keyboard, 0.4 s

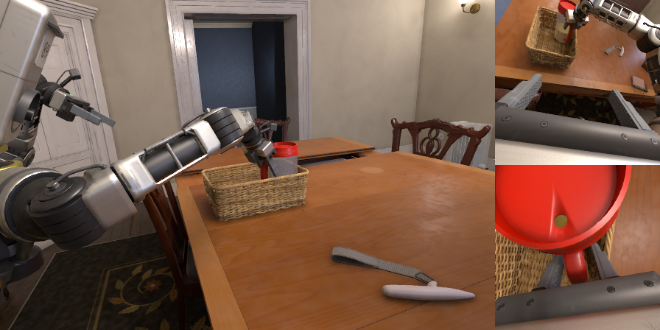R 59 280 933, 38 87 30, 64 -2 -77, 44. L -422 60 811, 83 56 6, 16 -15 -98, 110. Camera 506, -2 26 97, 100 7 0

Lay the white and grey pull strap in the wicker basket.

R> a14 r46 s21
